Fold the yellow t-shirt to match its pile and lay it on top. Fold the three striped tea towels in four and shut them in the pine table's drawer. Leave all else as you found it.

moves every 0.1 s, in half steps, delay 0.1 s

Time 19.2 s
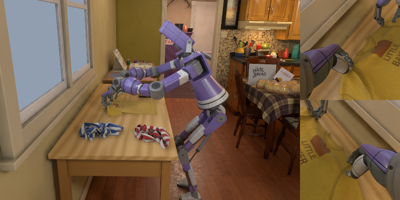C518 R427658749496600498410495456034t515522624i521571625m504571625r487572622e514612800 L428653685501600500591499459000t518454622i522441626m505448623r488449622e514609638

Rt500493500
hold
hold
Rr500501500
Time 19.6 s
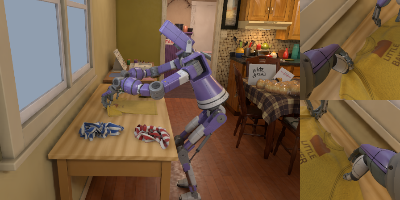C518 R427658749495600498410495456052t515514624i521580626m504581626r487580622e514612800 L428653685501600500591499459000t518454622i522441626m505448623r488449622e514609638

R500502500
R500508500
R500516500
R500522500
R498522500
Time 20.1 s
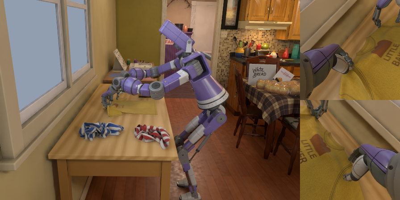C518 R427660749495600498410495456052t515513624i521580626m504581626r487581622e514613800 L428653685501600500591499459000t518454622i522441626m505448623r488449622e514609638

R500518500
R500512500
hold
R500510500
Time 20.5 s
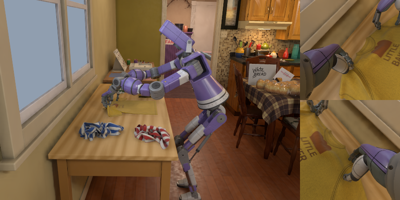C518 R427662749495600498410495456052t515513624i521580626m504581626r487581622e514613799 L428653685501600500591499459000t518454622i522441626m505448623r488449622e514609638

hold
Rt500503501i500497500m500497500r500497500
R502508500t501507500i500496499m500498499r500494500
Rt501514499i500493499m500496499r500494500 L498500500
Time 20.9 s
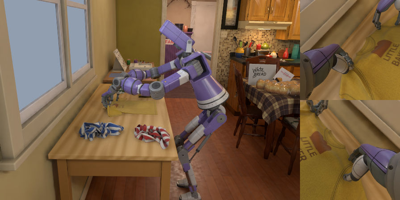C518 R427662749495600498410495456050t515513624i521578626m504579625r487578622e514613799 L428653685501600500591499459000t518454622i522441626m505448623r488449622e514609638

Rt502520497i500490498m500495499r500495500
R500508500i500491499m500495499r500496500
Rt501513497i500492499m500494499r500495500
Rt500504500i500496500m500495500r500494500
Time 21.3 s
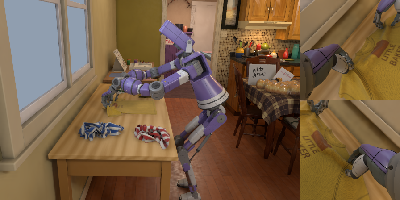C518 R427663749495600498410495456025t516531622i521568624m504574624r487573622e514613799 L428653685501600500591499459000t518454622i522441626m505448623r488449622e514609639

R500504500t499499501i500499500r500495500
R500506500t499496502r500495500
Rt499495502i500501501m500498501r500496500
Rt499495502
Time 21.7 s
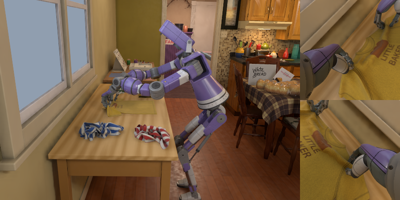C518 R427663748495600498410494456020t516533622i521567625m504569625r487565622e514614799 L428653685501600500591499459000t518454622i522441626m505448623r488449622e514609639

R500508502t499494502r500498500
hold
R502510502t499493501i500501500r500501500
Rt499491501i500503500m500502500r500505500
Rt499490502i500505501m500503500r500508500
R502508502t499490502m500503500
Rt499489502i500504500m500502500
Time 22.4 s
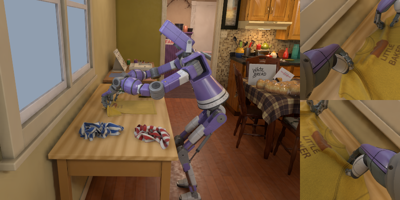C518 R427662748495600498410494456025t516530623i521570625m504571625r487570622e514614799 L428653685501600500591499459000t518454622i522441626m505448623r488449622e514609639

R502510502t499494502i500499500m500498500r500498500
Rt500501501i500496500m500498500r500493500
Rt500508499i500492499m500497499
R502510502t501514497i500490498m500496499
